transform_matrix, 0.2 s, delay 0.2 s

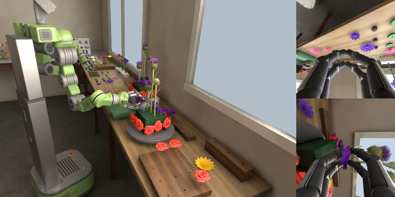R 309 -665 1062, 93 -31 -20, 19 -6 98, 9, tips 18 -8 146, 18 17 147, -18 12 147, -18 -11 146. L 506 270 1012, 34 -48 -81, 76 64 -5, 0, tips 19 8 145, 18 -5 146, -18 -7 146, -18 6 146. Base. Camera -406 -1426 1530, 66 64 -40, 71 -70 4
right matrix: 0.315 0.187 0.931 0.309 0.949 -0.056 -0.310 -0.665 -0.006 0.981 -0.195 1.062; gripper: 0.009; thumb: 0.018 -0.008 0.146; index: 0.018 0.017 0.147; middle: -0.018 0.012 0.147; ring: -0.018 -0.011 0.146
left matrix: -0.547 0.764 0.343 0.506 0.600 0.643 -0.476 0.270 -0.584 -0.055 -0.810 1.012; gripper: 0.000; thumb: 0.019 0.008 0.145; index: 0.018 -0.005 0.146; middle: -0.018 -0.007 0.146; ring: -0.018 0.006 0.146
base: 0.000 0.000 0.000

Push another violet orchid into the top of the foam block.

right matrix: 0.315 0.188 0.930 0.308 0.949 -0.057 -0.310 -0.664 -0.005 0.980 -0.197 1.045; gripper: 0.000; thumb: 0.018 0.001 0.141; index: 0.019 0.001 0.140; middle: -0.017 0.000 0.141; ring: -0.017 -0.002 0.142
left matrix: -0.547 0.764 0.343 0.506 0.600 0.643 -0.476 0.271 -0.584 -0.054 -0.810 1.012; thumb: 0.019 0.006 0.145; index: 0.018 -0.001 0.144; middle: -0.018 -0.003 0.144; ring: -0.018 0.003 0.144
